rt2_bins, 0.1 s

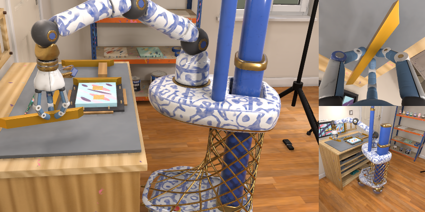R 430 499 888, 3 0 -100, -53 85 -1, 21, tips 0 -22 147, 14 9 144, -13 9 145. Base. Camera -79 1377 1391, 17 -88 -43, -98 -21 3

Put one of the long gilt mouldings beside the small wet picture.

0 120 109 131 127 128 101 248 128 128 128 128 128 128 128 128 128 128 128 128
